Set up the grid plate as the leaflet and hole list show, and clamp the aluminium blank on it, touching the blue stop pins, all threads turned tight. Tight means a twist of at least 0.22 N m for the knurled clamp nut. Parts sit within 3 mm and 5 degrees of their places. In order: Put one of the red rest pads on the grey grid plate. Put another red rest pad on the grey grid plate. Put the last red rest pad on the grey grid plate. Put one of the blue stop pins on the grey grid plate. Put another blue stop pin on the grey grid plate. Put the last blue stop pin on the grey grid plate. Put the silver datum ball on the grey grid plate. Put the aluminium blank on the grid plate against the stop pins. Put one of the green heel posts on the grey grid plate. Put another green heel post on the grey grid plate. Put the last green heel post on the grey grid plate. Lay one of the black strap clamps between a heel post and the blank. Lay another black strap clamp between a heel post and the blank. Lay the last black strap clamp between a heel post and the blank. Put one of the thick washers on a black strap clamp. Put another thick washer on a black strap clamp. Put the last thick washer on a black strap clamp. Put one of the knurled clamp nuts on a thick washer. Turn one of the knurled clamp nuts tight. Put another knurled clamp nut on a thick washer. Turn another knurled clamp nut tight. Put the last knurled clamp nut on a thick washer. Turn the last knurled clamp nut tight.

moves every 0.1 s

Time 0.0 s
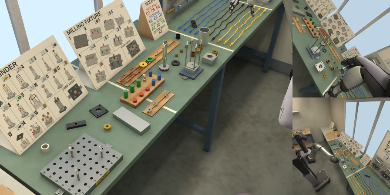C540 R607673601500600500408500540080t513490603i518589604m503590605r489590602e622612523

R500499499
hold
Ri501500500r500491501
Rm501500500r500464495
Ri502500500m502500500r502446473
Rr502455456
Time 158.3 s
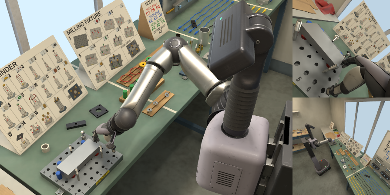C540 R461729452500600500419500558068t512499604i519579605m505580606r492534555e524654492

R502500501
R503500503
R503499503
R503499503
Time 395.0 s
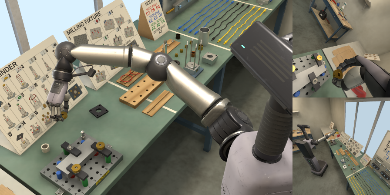C540 R432686446500600500465500406021t512522604i519556605m505557605r492536547e510650462

hold
hold
hold
hold
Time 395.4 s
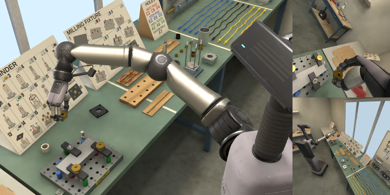C540 R432686446500600500465500406022t512522604i519556605m506557605r492536547e510650462

R501508499
R501518498
R501537497
R501552497
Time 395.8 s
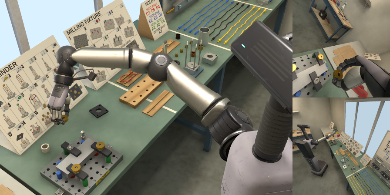C540 R432691446500600500465500406022t512522604i519556605m506557605r492536547e510651463

R502562497
R502562497500499500500
R502550497
R501535498
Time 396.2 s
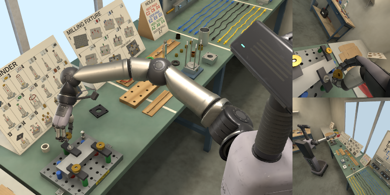C540 R432711445500600500466500406022t512522604i519556605m506557605r492536547e510658465

R501518499t501516496i499493499m500491497
hold
R501501499
hold
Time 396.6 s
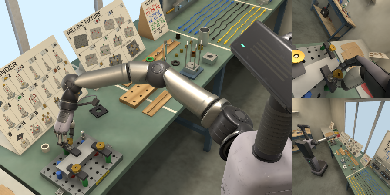C540 R432716445500600500466500406021t512522604i519556605m506557605r492536547e510660466

Rt501512497i500495499m499493498
Rt500510497i500496499m499494498
Rt500508498i500497499m500495498
Rt500507498
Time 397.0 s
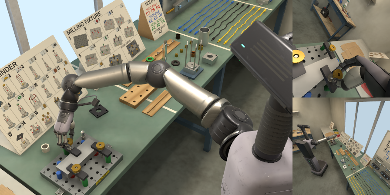C540 R432716445500600500466500406022t512521604i520556605m505557605r492536547e510660466

hold
Rt501510498i499496499m500494498
Rt501514497i499495499m499493498
Rt501516495i499494498m499492497
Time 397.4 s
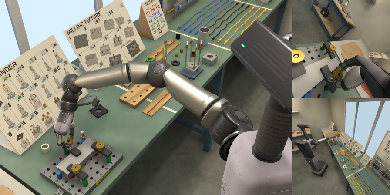C540 R432716445500600500466500406022t512521604i520556605m506557605r492536547e510660466

Rt501516496
Rt501514496
hold
R502498500
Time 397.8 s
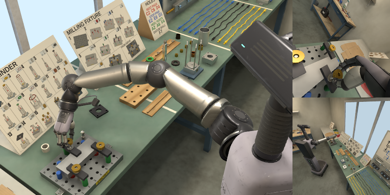C540 R432716445500600500466500406021t512522604i520556605m505557605r492536547e510660466

hold
hold
R501499499
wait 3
R501499500
R501500500
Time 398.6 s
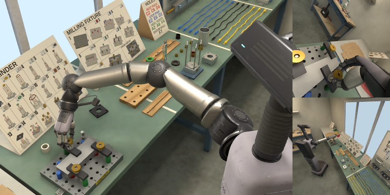C540 R432716445500600500466500406021t512522604i520556605m505557605r492536547e510660466

R501501501
R501502500
R501502500
R501504499
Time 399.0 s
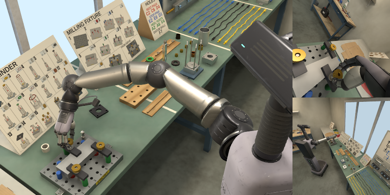C540 R432717445500600500466500406021t512522604i520556605m505557605r492536547e510660466

R501505499
R501505499
R501503499
hold
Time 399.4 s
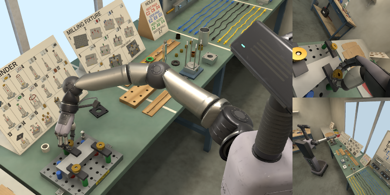C540 R432719445500600500466500406021t512522604i520556605m505557605r492536547e510661466

R501500499
hold
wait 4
R501499499500501500500
R501500499500502500500
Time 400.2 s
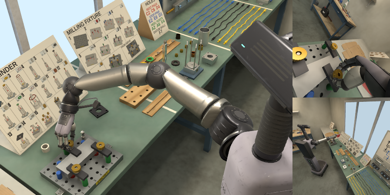C540 R432719445500600500466500406021t512522604i520556605m505557605r492536547e510661466

R501501500500507500500
R501502500500514500500
R501501500500521501500
R500500500499526501500
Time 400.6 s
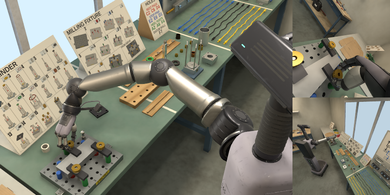C540 R432720445500600500451500413021t513522604i520555605m505557605r492536547e512660468

R500499500499524501500
R500499500500519500500t500511497i499495499m500493498
R500499500500512500500t500504499i500498499m500498499
Rt500499500i500501500m500501500
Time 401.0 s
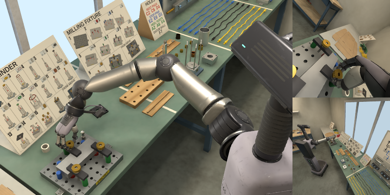C540 R432720445500600500434500425023t513521604i521556605m505557605r492536547e517657471

Rt500498500i500502500m500502500
Rt500497500i500503500m500503500
Rt500496500i500504500m500504500
Rt500495500i499506500m500504500r500499504
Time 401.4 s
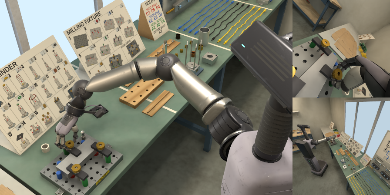C540 R432720446500600500433499426030t513518604i521560605m505561605r492536547e517657472

Rm500503500r500498505
Rt500498500r500498506
Ri500501500r500499505
hold
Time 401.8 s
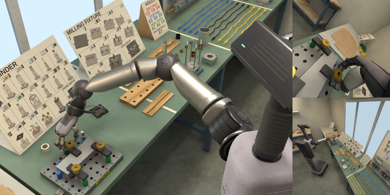C540 R432720446500600500433500426036t512515604i520564605m505563605r492534554e517657472

Rr500500502
hold
Rr500500501
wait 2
R499499495
R498499491e497502498
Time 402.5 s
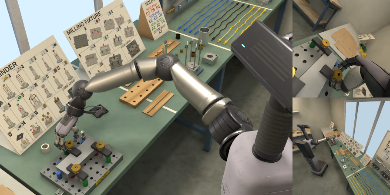C540 R432720445500600500433500426036t512515604i520564605m505563605r492534555e517657471

R498499487
R499499485
R499499484
R497499483
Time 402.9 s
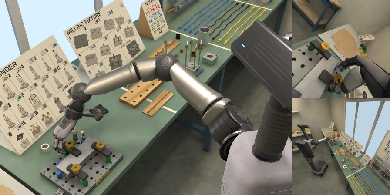C540 R431720441500600500433500426042t511509604i520564605m505563605r492534555e516657470

R492499484t502507500
R488499487t501510500
R484499494t500512500
R483499500t497513499
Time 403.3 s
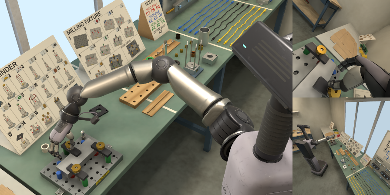C540 R428720437500600500433500426038t520513605i520564605m505563605r492534555e513656467

R485500507t493511499
R489501513
R495501516t491500499
R502501517t493496500
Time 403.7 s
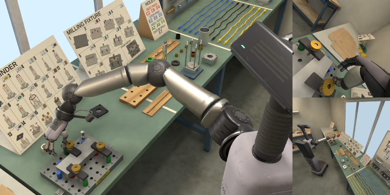C540 R424720440500600500433500426025t513526603i520564605m505563605r492534555e510658465

R508500515t494492500
R513500511t496490501
R517500505t499488502
R518500499t502488502
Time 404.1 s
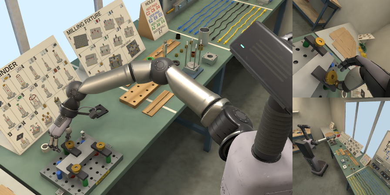C540 R427720444500600500433500426032t505519603i520564605m505563605r492534555e513658468

R516500492t505489502
R513500487t508493501
R507499483t509497501
R500499483t509501500
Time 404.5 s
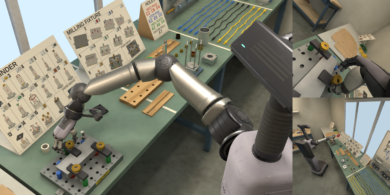C540 R431720441500600500433500426045t510506605i520564605m505563605r492534555e515657470

R494499485t508505500
R489499488t506508500
R485499494t503511500
R484499500t499513500
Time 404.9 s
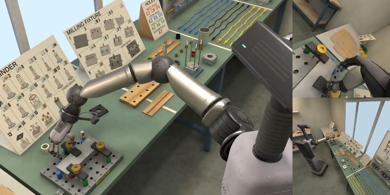C540 R428720438500600500433500426043t522508605i520564605m505563605r492534555e512656467

R486500506t497513499
R489500512t494510499
R494501516t492505500
R501501517t491499501
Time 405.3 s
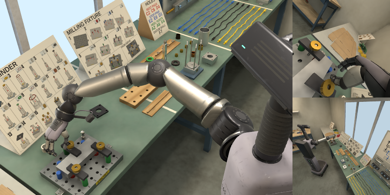C540 R424720440500600500433500426025t521526603i520564605m505563605r492534555e510658465

R508501516t489494501
R513502513t488490501
R517502507t490485502
R519502501t494481503
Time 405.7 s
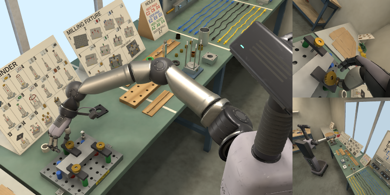C540 R427720444499600500433499426026t505525602i520564605m505563605r492534555e512658468

R517501493t500481502
R514500487t504486501
R507499483t507492501
R500499483t508498501
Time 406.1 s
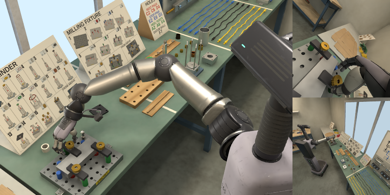C540 R431720440500600500433500426048t506503604i520564605m505563605r492534555e515656470

R493499486t509503501
R489499489t509508501
R485499494t506512501
R484500499t502515500
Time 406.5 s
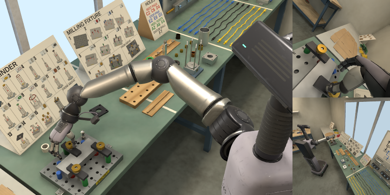C540 R428720438500600500433500426048t520503605i520564605m505563605r492534555e512656467

R485500505t498517500
R488500511t492517499
R493501516t489513499
R499501519t486506499
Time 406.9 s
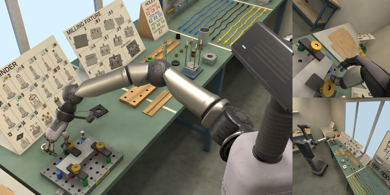C540 R424720440500600500433500426025t520526603i520564605m505563605r492534555e510658465

R507502517t489498500
R512501513t489492501
R512501508t492488502
Rt496484503
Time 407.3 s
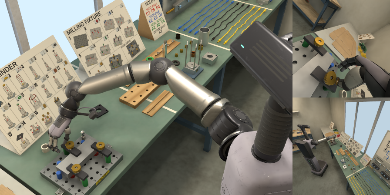C540 R427720444500600500433499426025t506526602i520564605m505563605r492534555e512658467

Rt500484503
Rt503486502
Rt506490501
Rt506498500
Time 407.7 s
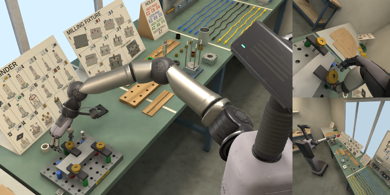C540 R427721444500600500433500426041t509510605i520564605m505563605r492534555e513658468

R503499499t505503500
R508499497t503505500
R511499493t502506500e508500508
R512499488t503505500e509500508
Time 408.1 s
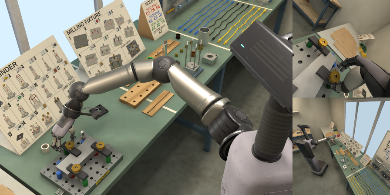C540 R429721444500600500433500426039t509512604i520564605m505563605r492534555e514658469

R509499484t505506500
R503499482t506507500
R496499483t506509500
R489499485t504510499
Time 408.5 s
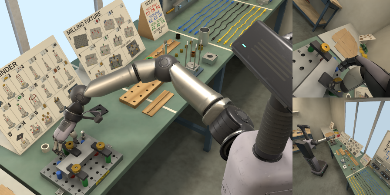C540 R431721439500600500433500426040t516510605i520564605m505563605r492534555e515657470

R485499491t501511499
R483499497t498510499
R485499504t495508499
R488500510t493504499
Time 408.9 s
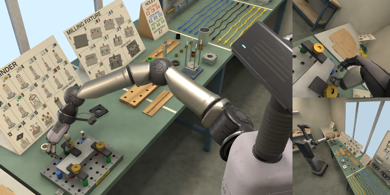C540 R426721438500600500433500426028t518523604i520564605m505563605r492534555e511658466

R493500514t492500500
R499500516t492496500
R505500515t493492501
R511501513t495490501
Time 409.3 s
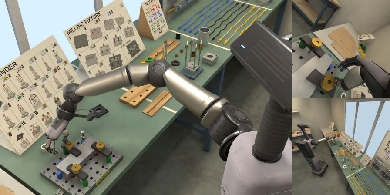C540 R425721442500600500433499426025t510526602i520564605m505563605r492534555e510659466

R515501508t498487502
R518501502t501486502
R517500495t504487502
R514499489t507491501
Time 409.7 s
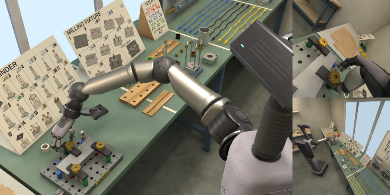C540 R429721444500600500433500426040t506511604i520564605m505563605r492534555e514658470

R509499485t509495501
R503499483t509500501
R497499484t507504500
R491499487t504506500
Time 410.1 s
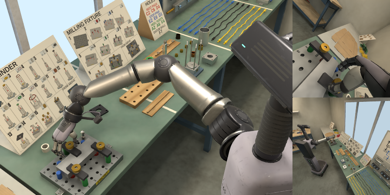C540 R430721439500600500433500426045t515506605i520564605m505563605r492534555e515657470

R487499492t502508500
R484499497t499510500
R484499503t497512499
R487499509t493512499
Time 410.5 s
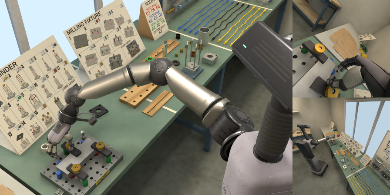C540 R426721437500600500433500426037t524514604i520564605m505563605r492534555e511658466

R487500514t490509499
R487501515t488504500
R490502516t486499500
R497502516t489495500
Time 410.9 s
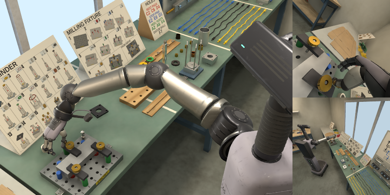C540 R422721442500600500433500426029t512521604i520564605m505563605r492534555e508660464

R507499514t497494501
R517497513t501495501
R524498509t503496501
R527499502
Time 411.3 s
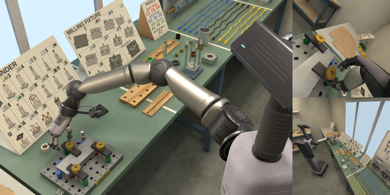C540 R427721447500600500433500426035t512516604i520564605m505563605r492534555e512660468

R523499496
R515499495t501499500
R507499496
hold
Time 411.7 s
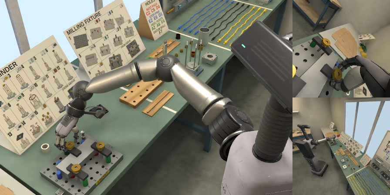C540 R432721446500600500433500426036t513515604i520564605m505563605r492534555e517658472

hold
hold
Rt500509500i500492500m500492500
Rt500512500i500489500m500488500
Rt500509500i500491500m500492500
